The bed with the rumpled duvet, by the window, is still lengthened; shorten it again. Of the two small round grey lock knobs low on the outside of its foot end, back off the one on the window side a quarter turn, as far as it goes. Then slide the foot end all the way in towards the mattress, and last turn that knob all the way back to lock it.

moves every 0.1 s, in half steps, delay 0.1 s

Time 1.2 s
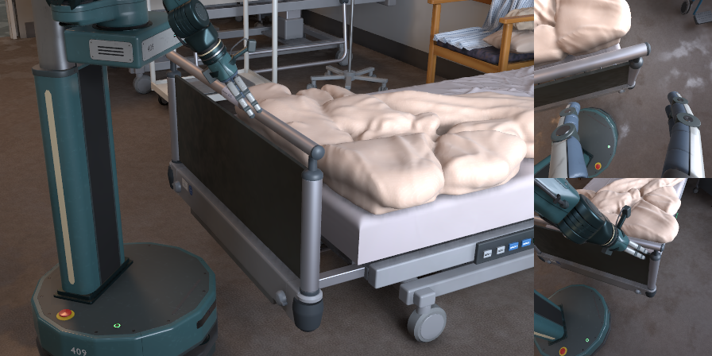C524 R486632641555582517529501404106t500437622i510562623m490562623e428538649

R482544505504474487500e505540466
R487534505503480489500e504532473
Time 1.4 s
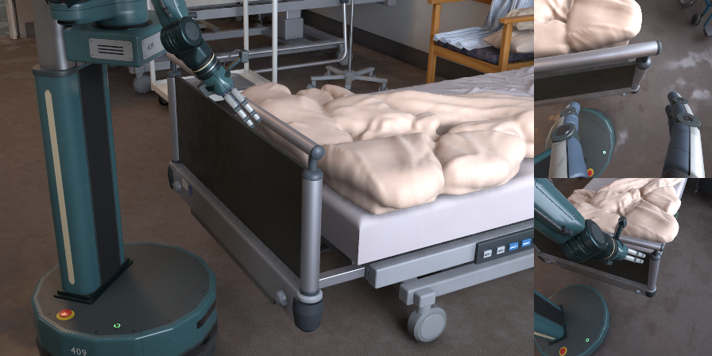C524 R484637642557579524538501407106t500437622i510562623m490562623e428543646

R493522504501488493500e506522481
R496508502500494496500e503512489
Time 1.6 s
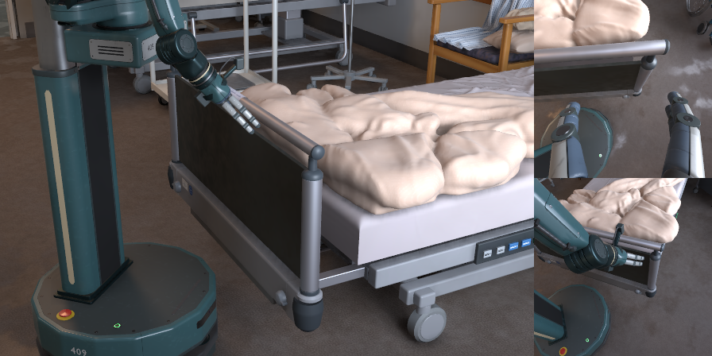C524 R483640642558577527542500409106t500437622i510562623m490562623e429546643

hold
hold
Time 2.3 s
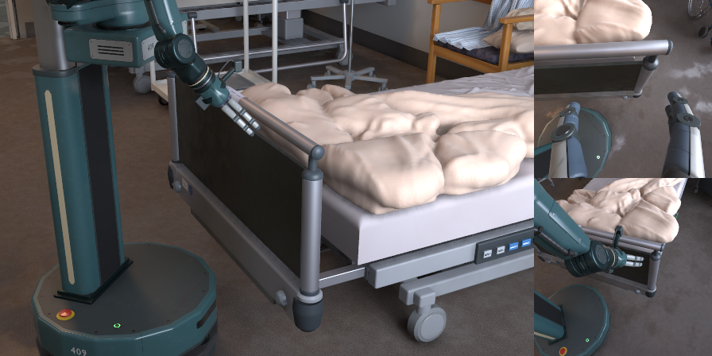C524 R483641642558576528543500410106t500437622i510562623m490562623e429547643

R500524500e498526501
R501532502e500534500
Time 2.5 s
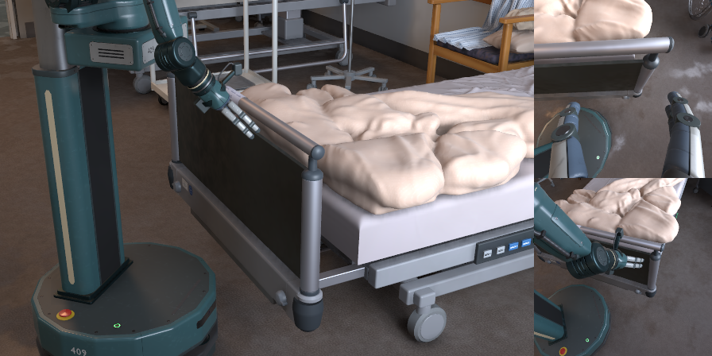C524 R483643642558576528543500410106t500437622i510562623m490562623e429550643

R501538502e500538500
R501544502e500544500
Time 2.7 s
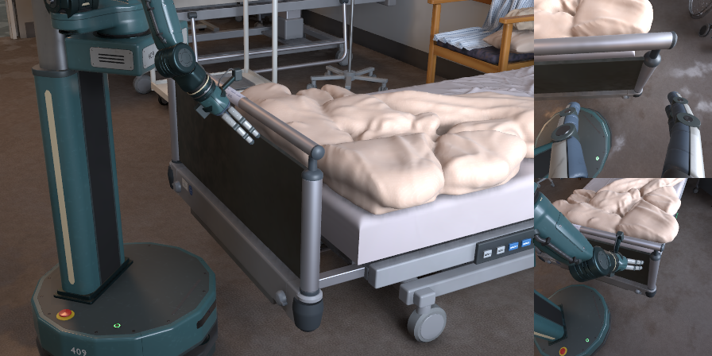C524 R483647642558576528543500410106t500437622i510562623m490562623e429554643

R500550500e500550500
R500556500e502554499
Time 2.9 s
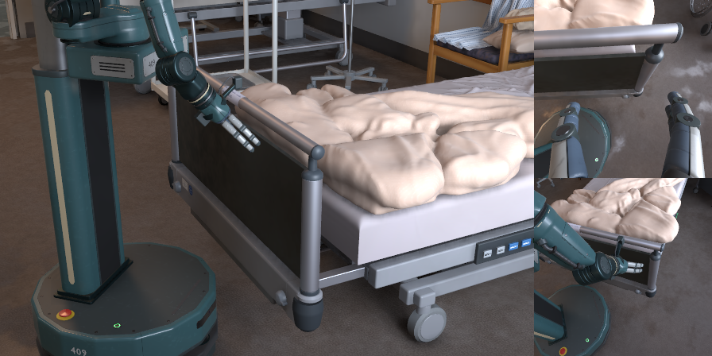C524 R483652642558576528543500410106t500437622i510562623m490562623e429560643

R501550502e504550498
R501540502e502540499
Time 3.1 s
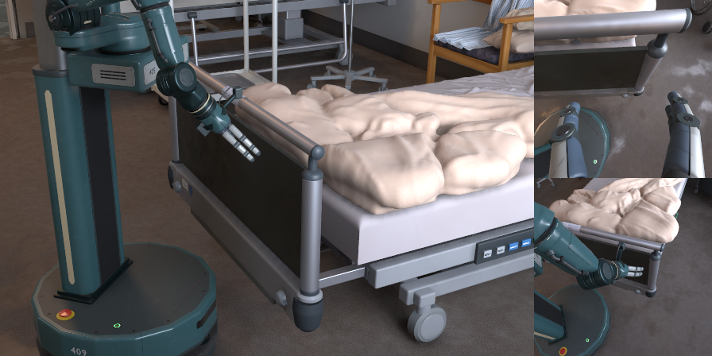C524 R483659642558576528543500410106t500437622i510562623m490562623e429565643

R500536500e498538501
R500540500e498540501
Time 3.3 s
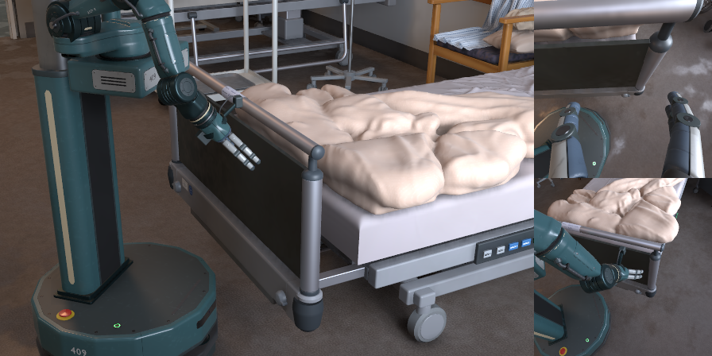C524 R483663642558576528543500410106t500437622i510562623m490562623e429569643

R501542502e502542499
R501542502e502542499
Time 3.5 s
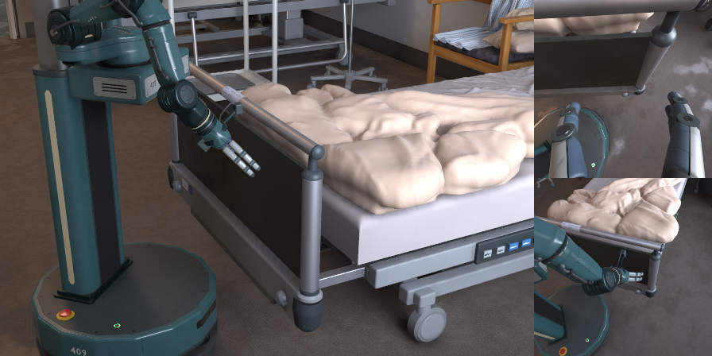C524 R483667642558576528543500410106t500437622i510562623m490562623e429574643

R500544500e500544500
R498542501e498542501
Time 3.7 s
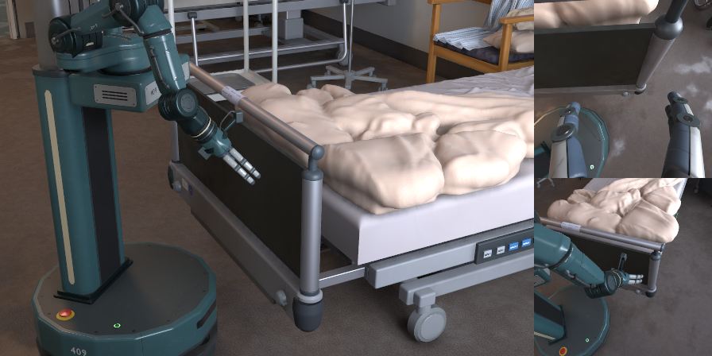C524 R483672642558576528543500410106t500437622i510562623m490562623e429579643

R499534503e500536500
R501534502e500534500
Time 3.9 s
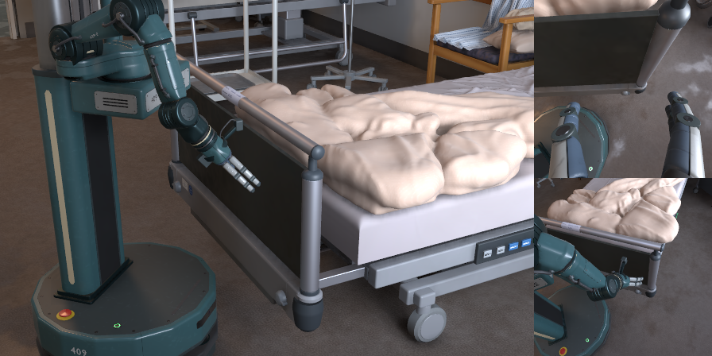C524 R483676642558576528543500410106t500437622i510562623m490562623e429583643

R500542500e500542500
R500540500e498540501
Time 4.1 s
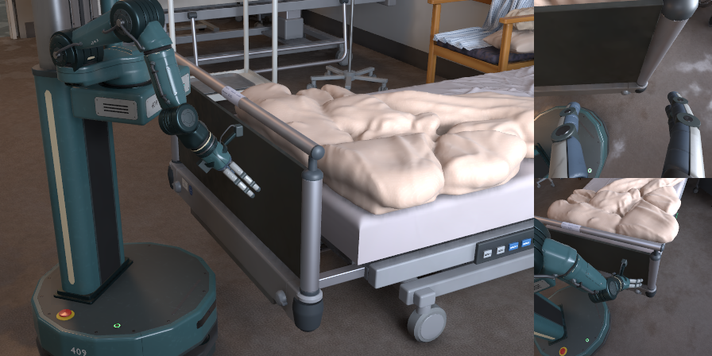C524 R483680642558576528543500410106t500437622i510562623m490562623e429587643

R501536502e500536500
R501540502e502540499
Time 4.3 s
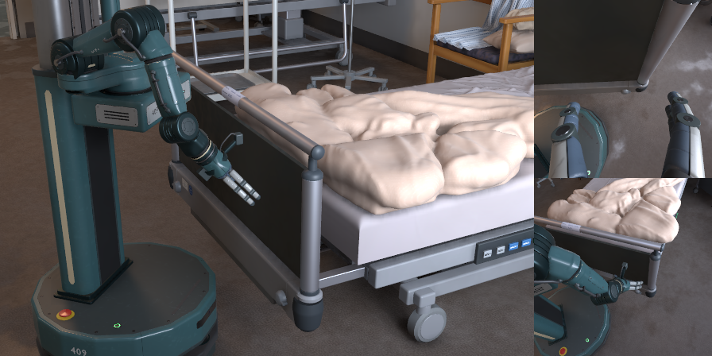C524 R483684642558576528543500410106t500437622i510562623m490562623e429591643

R500542500e500544500
R500540500e498542501
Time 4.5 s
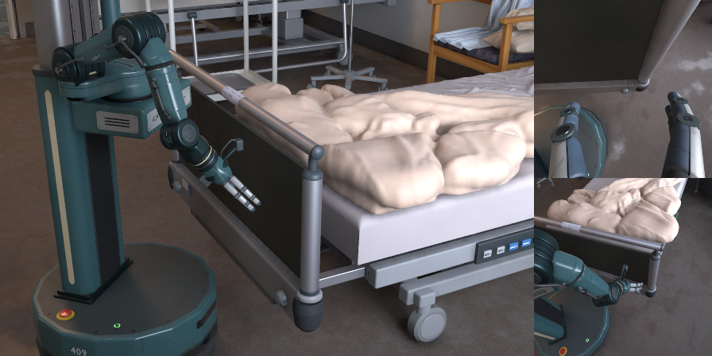C524 R483689642558576528543500410106t500437622i510562623m490562623e429596643

R500540500e500540500
R500534500e500534500
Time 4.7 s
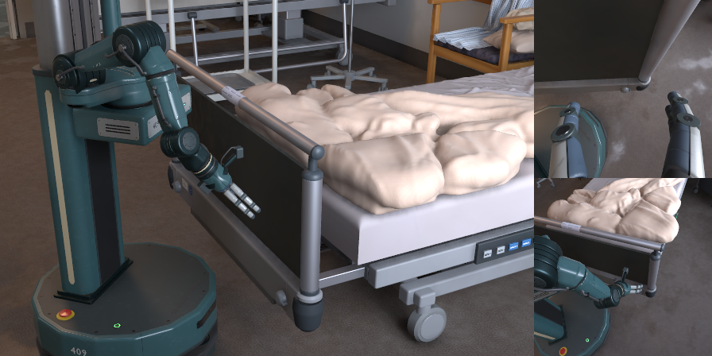C524 R483693642558576528543500410106t500437622i510562623m490562623e429600643

R501522502e500522500
R501526502e500526500
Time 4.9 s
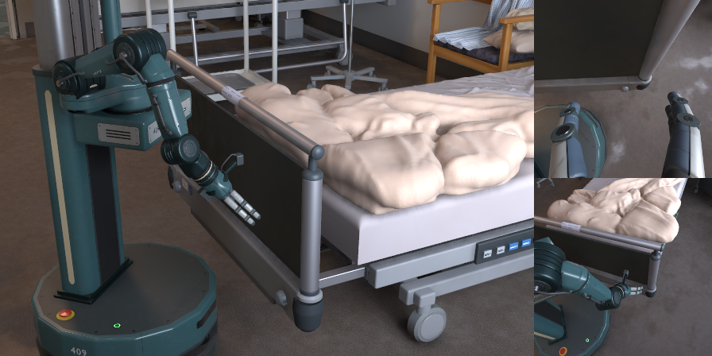C524 R483696642558576528543500410106t500437622i510562623m490562623e429603643

R500540500e500538500
R500538500e497538499
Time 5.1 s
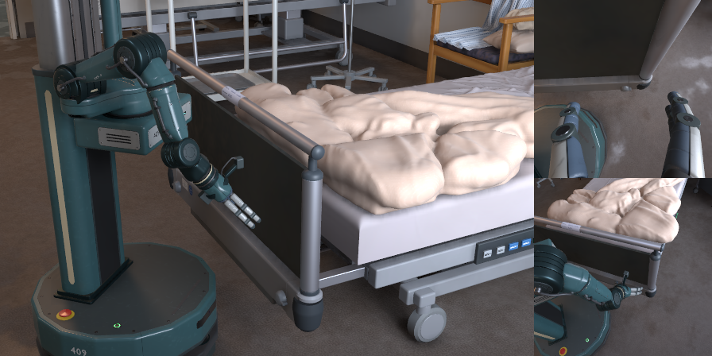C524 R483700642558576528543500410106t500437622i510562623m490562623e429607643

R500542500e500542500
R501542502e500542500
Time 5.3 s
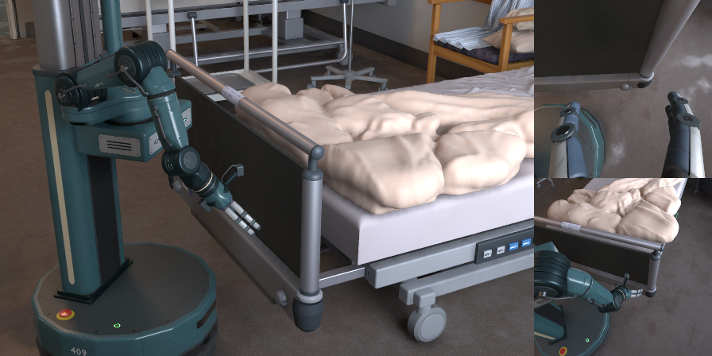C524 R483704642558576528543500410106t500437622i510562623m490562623e429611643

R501542502e500542500
R500544500e500544500
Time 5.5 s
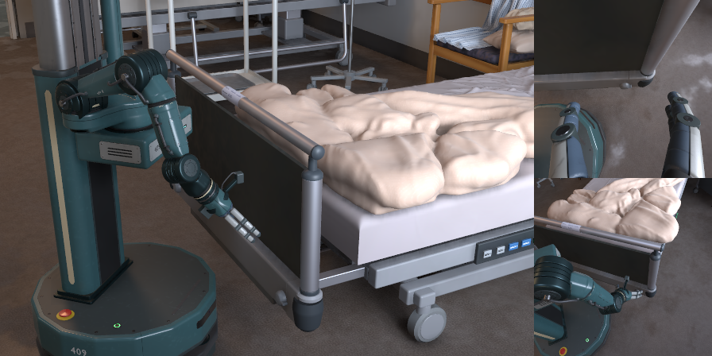C524 R483709642558576528543500410106t500437622i510562623m490562623e429616643

R500542500e500542500
R501536502e500536500
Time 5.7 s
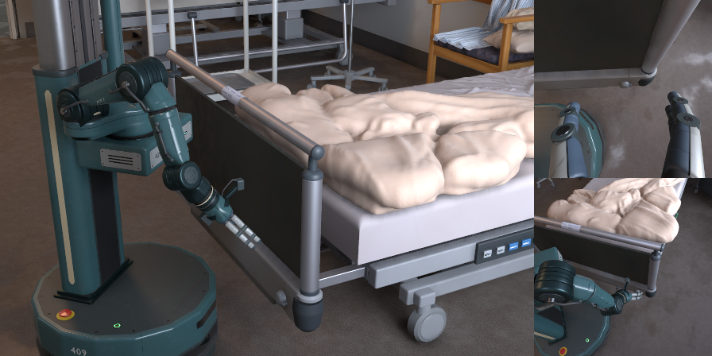C524 R483714642558576528543500410106t500437622i510562623m490562623e429620643

R501538502e500538500
R500544500e500544500
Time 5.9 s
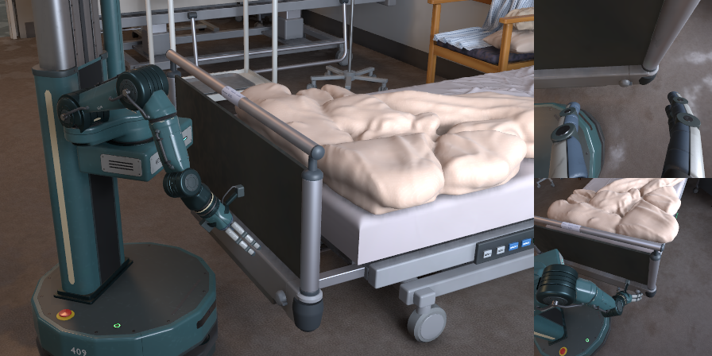C524 R483718642558576528543500410106t500437622i510562623m490562623e429624643

R500540500e498542501
R500540500e498540501
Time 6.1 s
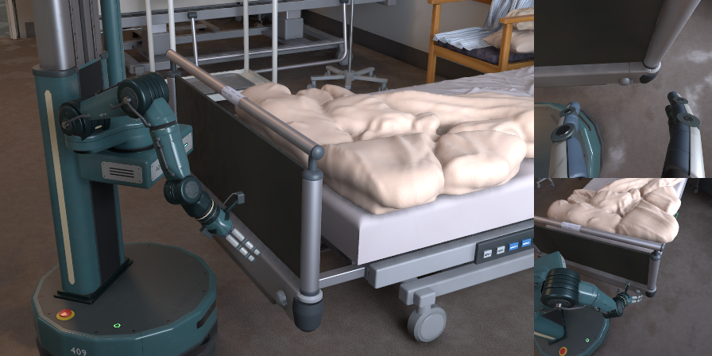C524 R483722642558576528543500410106t500437622i510562623m490562623e429629643

R500542500e500542500
R500538500e501536497
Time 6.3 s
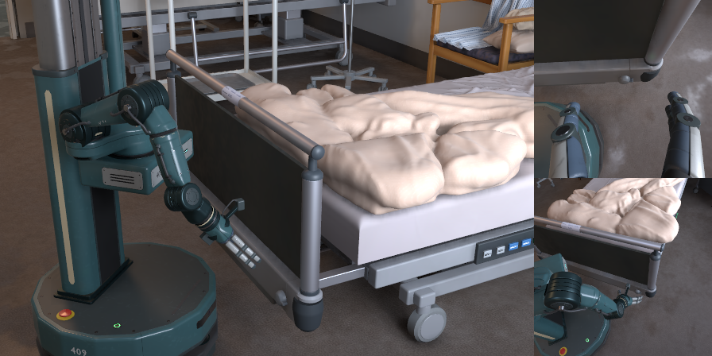C524 R483727642558576528543500410106t500437622i510562623m490562623e429634643

R501536502e498536501
R501534502e497536504
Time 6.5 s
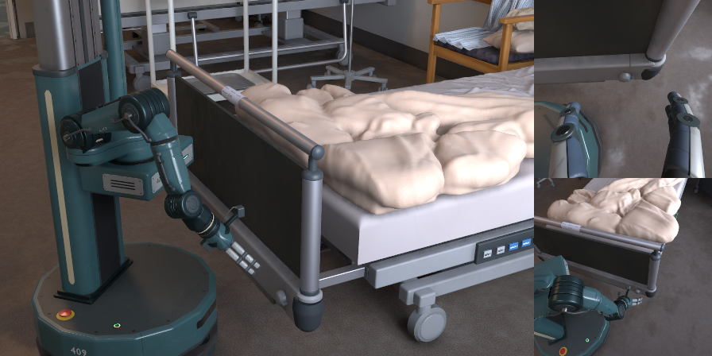C524 R483731642558576528543500410106t500437622i510562623m490562623e429637643

R498530501e496532502
R498524501e496524502
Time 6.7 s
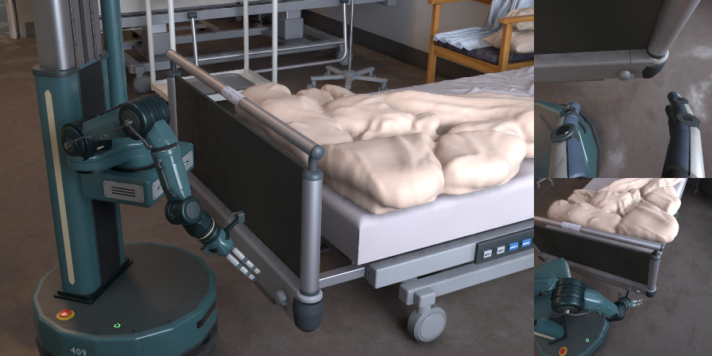C524 R483734642558576528543500410106t500437622i510562623m490562623e429641643

R500518500e498520501
R500510500
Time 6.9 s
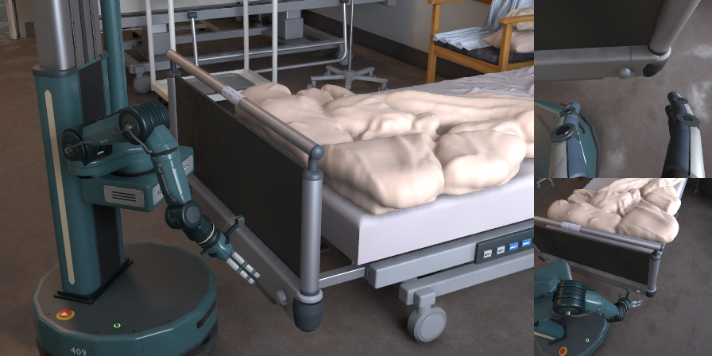C524 R483737642558576528543500410106t500437622i510562623m490562623e429643643

hold
hold
